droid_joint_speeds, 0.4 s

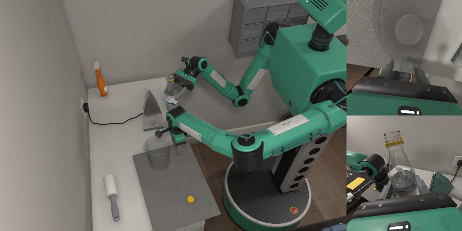R joints 17 0 1 123 37 -74 157, 625 -132 298, 77 58 -27, 60 -80 -2, 59. L joints 87 14 -107 78 -90 72 -110, 639 23 108, 1 0 -100, 10 -100 0, 57. Torso joints 739. Camera 821 832 1237, -14 -66 -74, -98 22 -1

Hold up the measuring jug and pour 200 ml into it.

[0.00, 0.00, 0.00, 0.00, 0.00, 0.00, 0.00, 0.52, -0.02, -0.01, -0.01, -0.02, -0.01, -0.01, -0.02, 0.49, 0.000]
